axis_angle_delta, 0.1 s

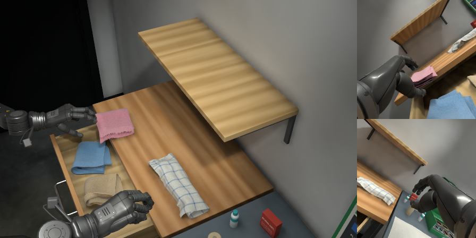R 509 -374 961, 67 8 -74, 74 8 67, 22, tips 15 28 124, 23 66 125, 6 66 125, -10 40 66, -22 39 60. L 497 120 823, 73 -17 -67, -65 15 -75, 70, tips 15 -5 125, 24 -89 125, 6 -89 126, -10 -40 67, -21 -39 59. Base. Camera 348 -911 1771, 32 66 -68, 89 -45 -1

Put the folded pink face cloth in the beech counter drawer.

right position: 0.0 0.0 0.0; thumb: 0.0 0.0 0.0; index: 0.0 0.0 0.0; middle: 0.0 0.0 0.0; ring: 0.0 0.0 0.0; little: 0.1 0.0 -0.1
left position: 0.8 -0.2 -0.8; rotation: 0.04 -0.74 0.67 1.5; gripper: 7.6; thumb: 0.0 0.4 0.0; index: 0.0 -0.3 0.0; middle: 0.0 -0.3 0.0; little: 0.0 0.0 0.0
